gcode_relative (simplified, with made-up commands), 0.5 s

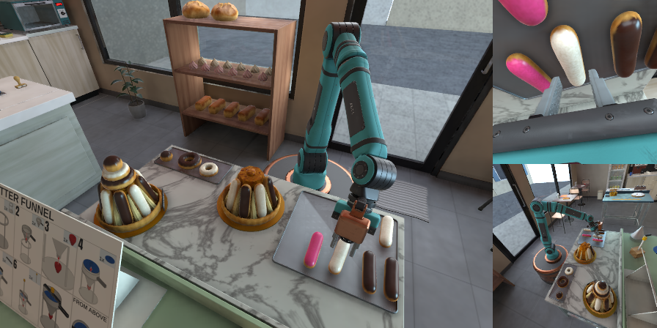R 684 218 831, 50 -6 -87, 11 99 0, 42. Camera 1161 155 1444, -70 -35 -62, -44 90 0

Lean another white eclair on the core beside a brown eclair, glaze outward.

G91 G1 X0.4 Y-0.5 Z-10.8
